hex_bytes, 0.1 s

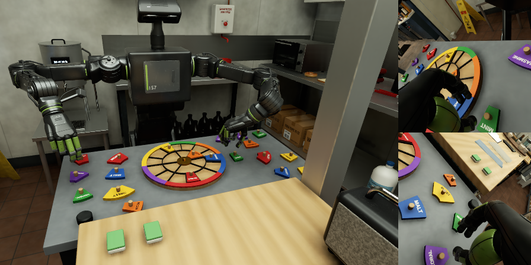R -388 423 693, 4 100 -3, 65 -5 -76, 22, tips 15 28 124, 24 65 125, 6 65 125, -10 40 66, -21 39 60. L 141 453 860, -6 100 2, 96 6 -26, 28, tips 15 -25 124, 24 -68 125, 6 -68 125, -10 -40 66, -21 -39 59. Base. Camera 522, 1 43 90, 100 -3 0

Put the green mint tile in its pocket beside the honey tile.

800800800800800800C4480080080080080080080080080080080080080080080081D8248017FA80783FB4C800800800800800800800800800800800800800800800800800800
